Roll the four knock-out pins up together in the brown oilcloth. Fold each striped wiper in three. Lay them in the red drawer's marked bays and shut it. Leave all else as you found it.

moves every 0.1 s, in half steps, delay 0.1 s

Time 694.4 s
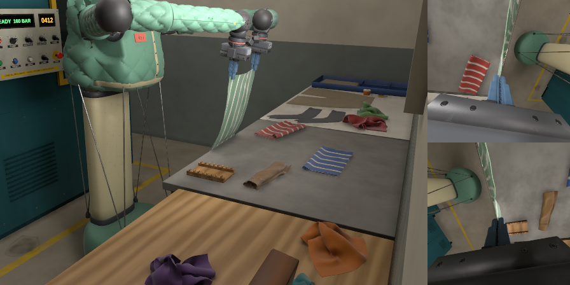C519 R520570652488599506588514455002e421507578 L547569705488599507412486545002e566516829

R545532478501500504500 L545532476501500504500
R545534478501500504500 L545534478501500504500e505518461
R545532478501500504500 L545532478503500503500
R544532478503500503500 L544532478501498504500
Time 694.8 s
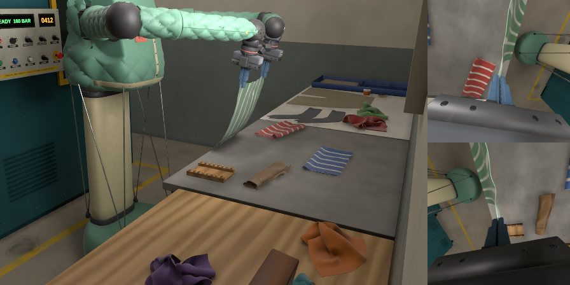C519 R530577647484598508588518456002e428511580 L557576700484598508412482545002e567520823

R544534478504500505500e544522522 L544532478501500504500
R545532478e547520525 L545532478502500506500
R545532478501500504500 L545532478504500505500e503524449
R544532478501500504500e551532528 L544534478503500503500e501522449
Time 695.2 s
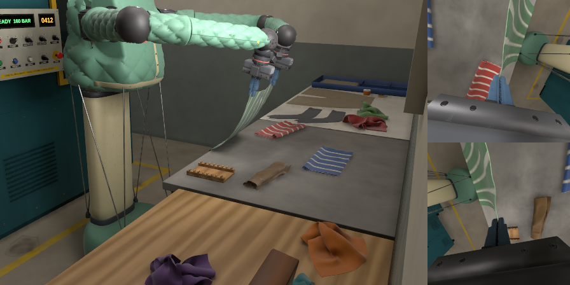C519 R540585642481598510587522456002e435514583 L567584695480597510413478544002e567524817

R538530480501500504500 L537530478501500502500e501518456
R520526490 L522524489501500502500e501518468
R505508496e521514512 L505506496e501514475
R498492501500500500500 Le500504481
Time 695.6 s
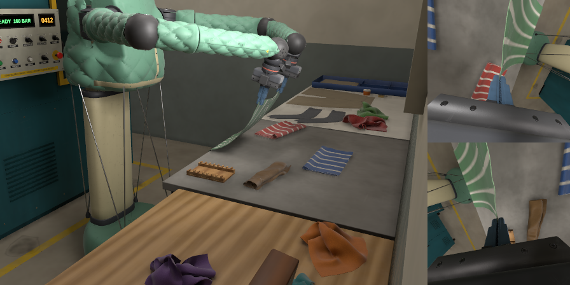C519 R547591639478597511587524456002e441520587 L574590692478597511414475544002e567527812

hold
hold
hold
hold
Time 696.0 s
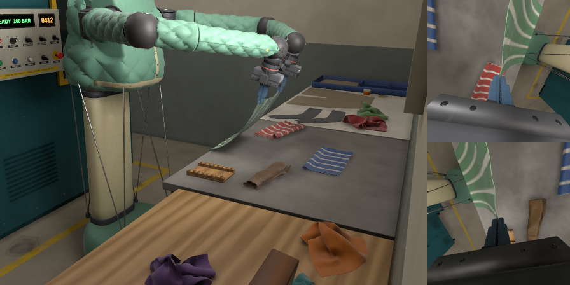C519 R547590639478597511587524456002e441519587 L574589692478597511414475544002e567526812

R500500500 L500500500
L500498500
hold
hold
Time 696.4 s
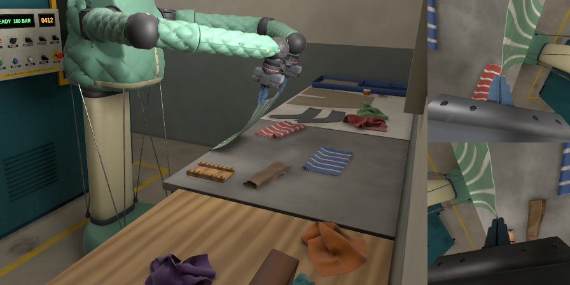C519 R547591639478597511587524456002e441519587 L574590692478597511414475544002e567526811

R511512495501500502500 L510512493
R525528486 L527528485501500502500
R535538483501500504500 L535538483503500503500
R534538481501500504500e547528531 L535538483503500503500
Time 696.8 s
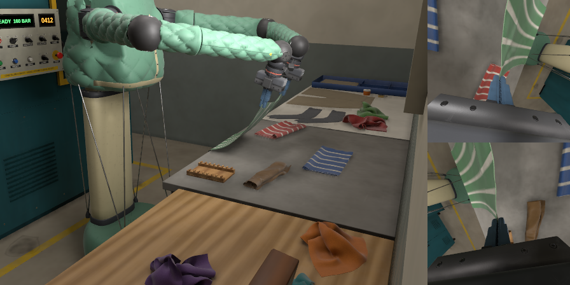C519 R551596636477597512586526457002e445522589 L579594689477596512414474544002e567529807

R531538484501500504500e544526533 L530538482501500504500e497528451
R529534485 L529536485
R529532485502500501500 L529532485501500502500
R529538485503500503500 L529538487502500501500
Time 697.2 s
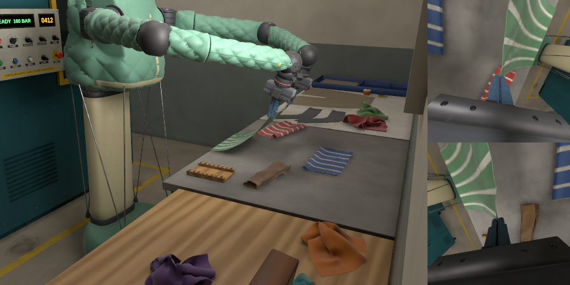C519 R558604633474596513586529457002e451526593 L585603686474596513415471544002e567533801

R532538482 L533536484503500503500
R533538484501500502500 L532536482501500504500
R533538484501500502500 L533538484
R529536487501500504500e551532549 L529536485501500502500
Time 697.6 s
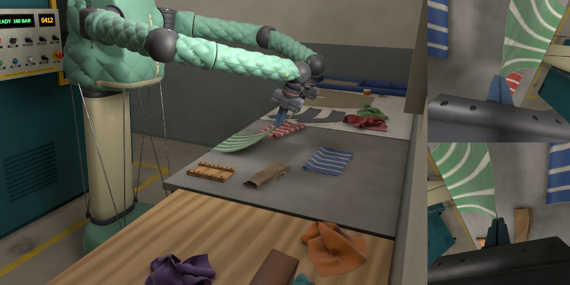C519 R566613629472595515585532457002e458532599 L593611682471595514416468543002e566538794

R526530488 L526530488
R520524490 L520524490e490520447
R516522491500500500500 L516522491500500500500e490518447
R514520491501500502500 L514520491501500502500
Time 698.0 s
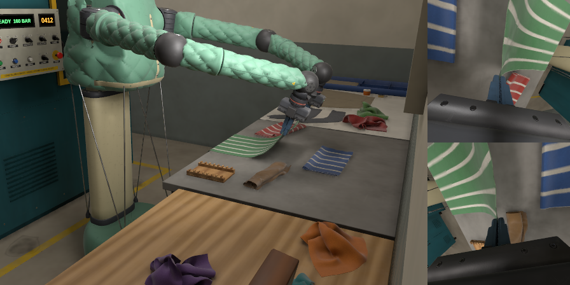C519 R571619627471594515584533458002e463535604 L598617680471594515416467543002e565540788

R516522491 L514524491
R516522491 L517524493
R517522493500500500500 L519522492502500499500
R514522491 L516520491502500501500
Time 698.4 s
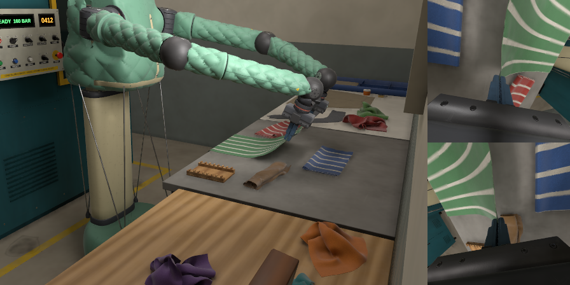C519 R574624625470594516584534458002e467539609 L602623678469594515416466543002e563543782

R515522493501500502500 L514520490
R514522491 L514522491
R514522491 L515522493500500500500
R514520491500500500500 L515520493
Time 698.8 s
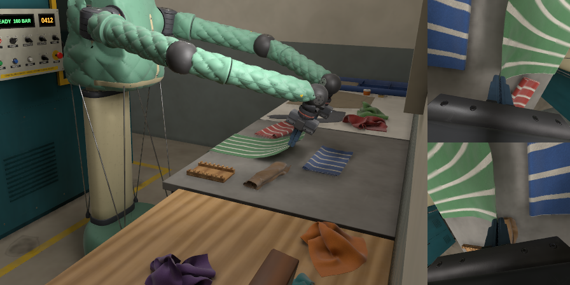C519 R578629623469594516583535458002e471543614 L605628676468593516417464542002e561547776

R511516495 L511514495
R506508498 L505508496500500500500
R499502498 L502502499
hold
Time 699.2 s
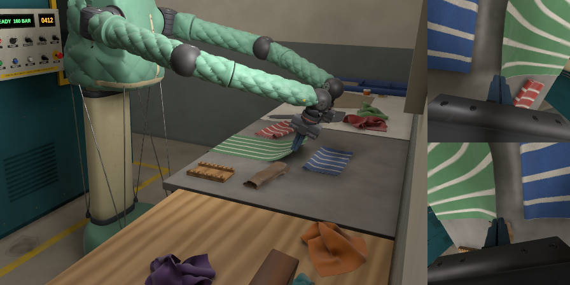C519 R580632622469594516583535458002e473545617 L607631675468593516417464542002e560548773

hold
hold
hold
R498496501501500502500
L498498501
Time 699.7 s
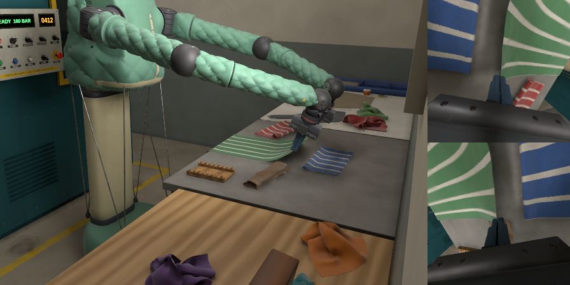C519 R580632622469594516583535458002e473545617 L607631675468593516417464542002e560548773

R500498500 L502498499
R503498497 L503498497
R505498496 L505498496
R505498496 L505500496
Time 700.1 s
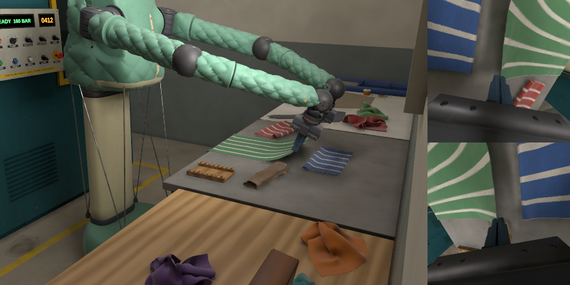C519 R582632621468593517583536458002e475546620 L609631674468593516417464542002e560549771

L504498499
hold
hold
hold
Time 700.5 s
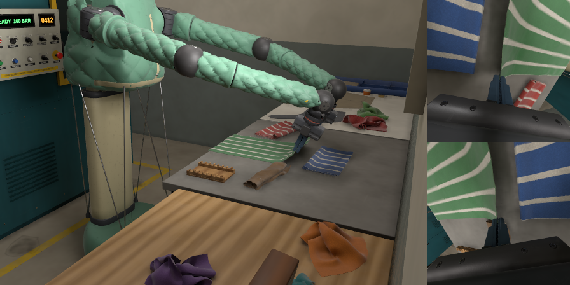C519 R582633621468593516583536458002e476546621 L609632674468593516417464542002e559549770

R498496501 L498496499
L499494498
R494490502498500499500 L494490502499500498500
R489484504496500495500e507498510 L490484507499500496500e496498487
